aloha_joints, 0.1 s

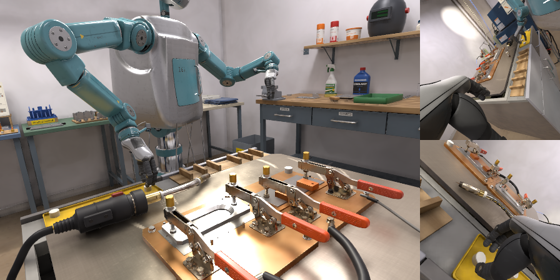R joints -13 86 -66 132 -29 -67 133, 172 -397 813, 0 0 -100, 87 -49 0, 31, tips 16 24 124, 24 70 125, 6 70 125. L joints 25 53 -11 102 97 -82 -55, 424 285 1004, 4 -17 -98, -24 96 -18, 96, tips 15 12 123, 21 -106 124, 4 -106 125. Torso joints 370. Base. Camera 670 -1003 1119, -40 88 -24, 92 40 -6
[0.441, 0.919, -0.190, 1.780, 1.688, -1.430, -0.964, 1.00, 0.015, 0.012, 0.123, 0.021, -0.106, 0.124, 0.004, -0.106, 0.125, -0.232, 1.497, -1.150, 2.310, -0.501, -1.177, 2.314, 0.32, 0.016, 0.024, 0.124, 0.024, 0.070, 0.125, 0.006, 0.070, 0.125, 0.370, 0.000, 0.000, 0.000]

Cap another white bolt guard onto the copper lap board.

[0.441, 0.919, -0.190, 1.780, 1.688, -1.430, -0.965, 1.00, 0.015, 0.012, 0.123, 0.021, -0.106, 0.124, 0.004, -0.106, 0.125, -0.229, 1.447, -1.148, 2.257, -0.507, -1.166, 2.299, 0.32, 0.016, 0.024, 0.124, 0.024, 0.070, 0.125, 0.006, 0.070, 0.125, 0.370, 0.000, 0.000, 0.000]
